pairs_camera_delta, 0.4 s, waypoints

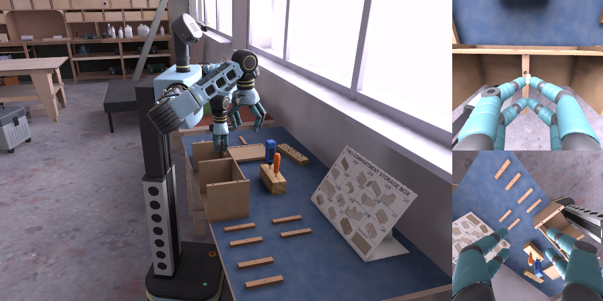R 73 -89 1151, 6 89 45, -88 -16 44, 60, tips 19 -38 131, 19 38 131, -19 38 131, -19 -39 131. L -26 -8 1510, 1 90 43, 23 42 -88, 3, tips 19 10 131, 19 -9 132, -19 -6 131, -19 7 130. Base. Camera 1735, -1 -90 -43

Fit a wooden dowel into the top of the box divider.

R: position x=-1 y=-2 z=+2 rotation rx=-0.1 ry=+0.0 rz=+0.0 grip=-1 thumb thumb_x=+0 thumb_y=+0 thumb_z=+0 index index_x=+0 index_y=+1 index_z=-1 middle middle_x=+0 middle_y=+0 middle_z=+0 ring ring_x=+0 ring_y=+0 ring_z=+0 | L: position x=-1 y=+0 z=+2 rotation rx=-0.1 ry=+0.0 rz=+0.0 grip=-3 thumb thumb_x=+0 thumb_y=-6 thumb_z=-2 index index_x=-2 index_y=+11 index_z=-5 middle middle_x=+0 middle_y=+5 middle_z=-2 ring ring_x=+0 ring_y=-4 ring_z=-2 | base forward=+0 left=+0 turn_left=+0.0
